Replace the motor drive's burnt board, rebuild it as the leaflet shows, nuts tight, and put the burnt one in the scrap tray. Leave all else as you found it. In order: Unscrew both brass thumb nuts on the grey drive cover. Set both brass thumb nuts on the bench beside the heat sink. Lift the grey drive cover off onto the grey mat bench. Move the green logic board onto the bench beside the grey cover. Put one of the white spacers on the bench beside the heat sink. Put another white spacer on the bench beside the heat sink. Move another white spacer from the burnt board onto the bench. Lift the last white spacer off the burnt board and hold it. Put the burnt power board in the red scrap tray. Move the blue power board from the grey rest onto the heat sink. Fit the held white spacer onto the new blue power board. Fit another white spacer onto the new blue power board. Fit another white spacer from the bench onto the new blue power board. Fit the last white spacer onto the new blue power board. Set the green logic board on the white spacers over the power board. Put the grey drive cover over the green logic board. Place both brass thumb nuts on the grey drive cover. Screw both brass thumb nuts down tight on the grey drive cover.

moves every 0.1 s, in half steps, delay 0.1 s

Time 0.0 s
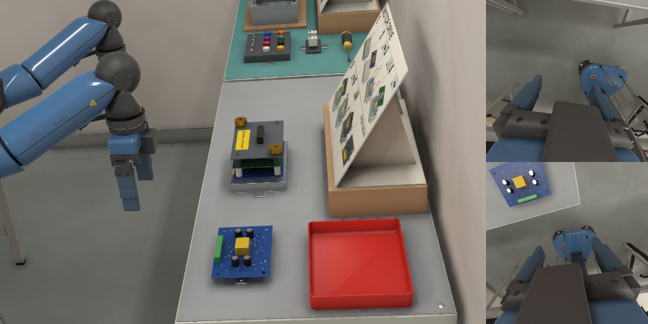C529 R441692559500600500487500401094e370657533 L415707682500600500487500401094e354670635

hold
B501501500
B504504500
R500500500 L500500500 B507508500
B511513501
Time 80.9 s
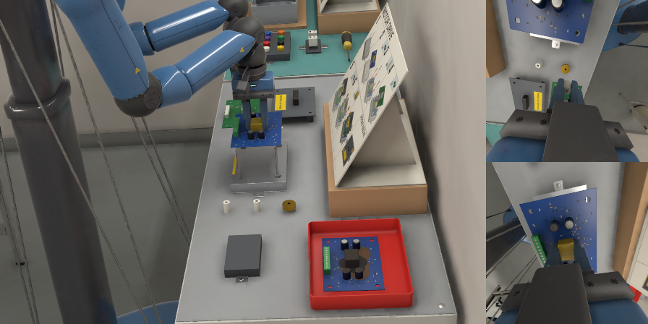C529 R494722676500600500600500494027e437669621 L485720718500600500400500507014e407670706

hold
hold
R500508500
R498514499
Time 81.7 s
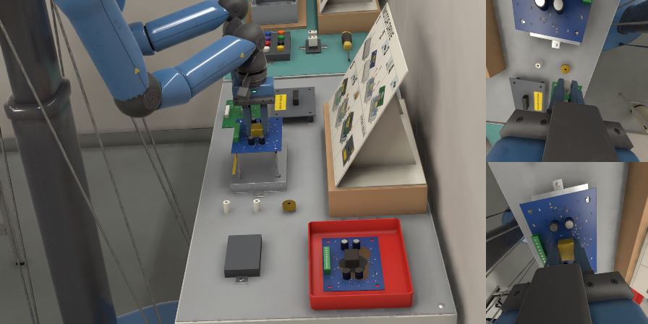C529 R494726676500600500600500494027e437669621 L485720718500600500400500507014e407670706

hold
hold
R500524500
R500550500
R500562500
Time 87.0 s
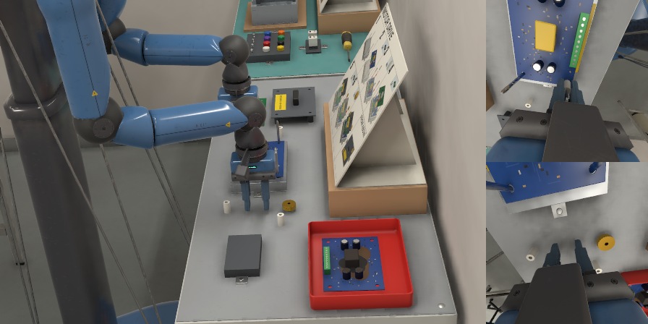C529 R491750632500600500600500494031e419673603 L484740696500600500400500506014e407670715

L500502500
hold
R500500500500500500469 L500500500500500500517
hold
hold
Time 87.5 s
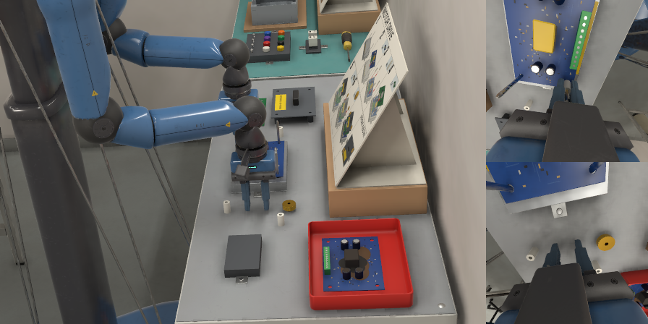C529 R491750632500600500600500494031e419673603 L484741696500600500400500506014e407670715

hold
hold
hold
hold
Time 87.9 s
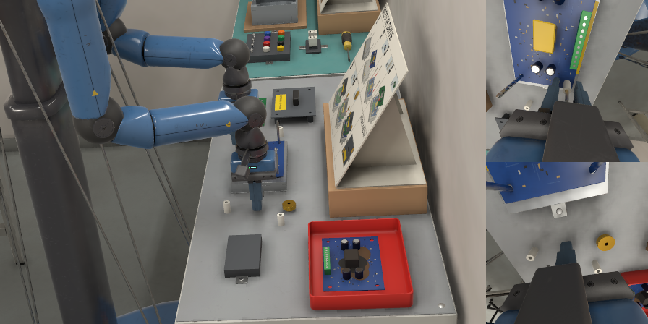C529 R491750632500600500600500494000e419673603 L484741696500600500400500506031e407670715

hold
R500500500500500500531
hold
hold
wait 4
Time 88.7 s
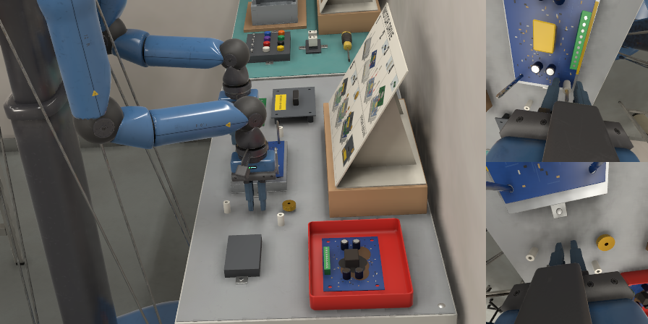C529 R491750632500600500600500494023e419673603 L484741696500600500400500506031e407670715

hold
R500490500
R500476500
R500468500
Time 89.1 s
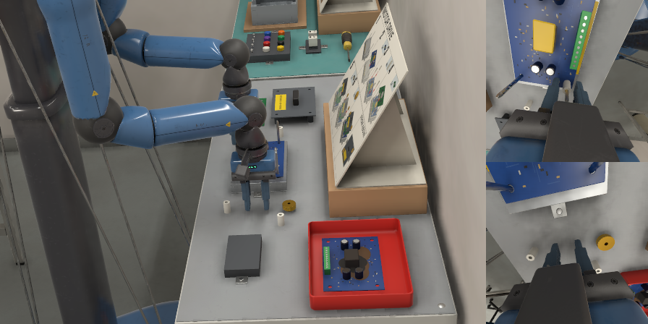C529 R491749632500600500600500494031e419673603 L484741696500600500400500506031e407670715

R500468500
R500476500
hold
hold
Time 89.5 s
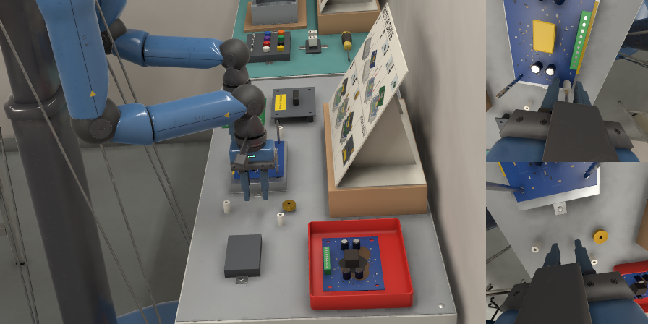C529 R491743632500600500600500494031e418673602 L484741696500600500400500506031e407670715

hold
hold
hold
R512500484
R528500466
